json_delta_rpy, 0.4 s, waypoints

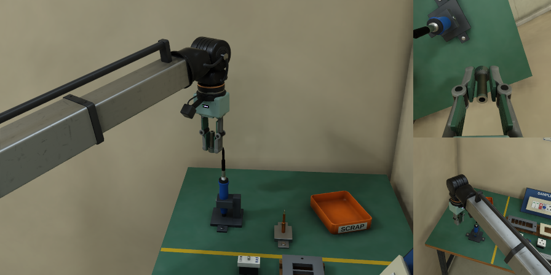R 776 -511 957, 0 0 -100, 42 91 0, 19. Camera -247 -640 1459, 90 13 -42, 13 -99 -3

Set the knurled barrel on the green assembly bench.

{"arm": {"position": {"x": 36.0, "y": 15.3, "z": -107.5}, "rotation": {"roll": 0.0, "pitch": 0.1, "yaw": -6.7}, "grip": 0.00}}
